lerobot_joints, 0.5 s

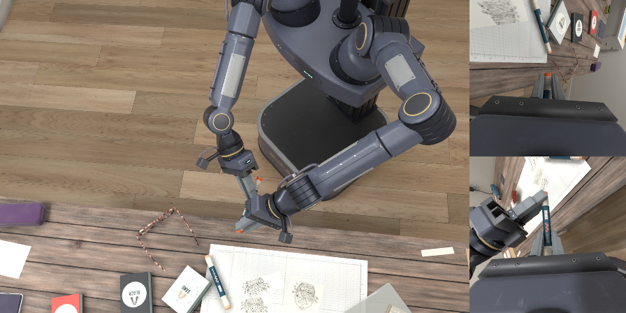R joints -42 75 -22 60 65 39 161, 564 271 132, 14 71 -69, 20 -70 -69, 15. L joints 50 51 43 89 139 -16 48, 632 321 112, 64 -30 -71, 51 -53 68, 15. Torso joints 508. Camera 798 672 1342, -20 -39 -90, -79 61 -8
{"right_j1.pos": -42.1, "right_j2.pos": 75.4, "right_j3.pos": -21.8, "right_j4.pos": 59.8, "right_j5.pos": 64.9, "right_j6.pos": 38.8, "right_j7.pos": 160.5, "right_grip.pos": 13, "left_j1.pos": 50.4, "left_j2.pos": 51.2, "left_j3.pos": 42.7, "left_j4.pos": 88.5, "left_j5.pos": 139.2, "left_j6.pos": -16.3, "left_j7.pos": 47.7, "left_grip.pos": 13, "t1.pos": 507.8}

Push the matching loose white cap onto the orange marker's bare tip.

{"right_j1.pos": -42.1, "right_j2.pos": 74.4, "right_j3.pos": -21.9, "right_j4.pos": 61.0, "right_j5.pos": 64.8, "right_j6.pos": 38.9, "right_j7.pos": 160.2, "right_grip.pos": 32, "left_j1.pos": 50.0, "left_j2.pos": 50.9, "left_j3.pos": 42.2, "left_j4.pos": 88.8, "left_j5.pos": 139.2, "left_j6.pos": -16.0, "left_j7.pos": 48.3, "left_grip.pos": 0, "t1.pos": 507.9}
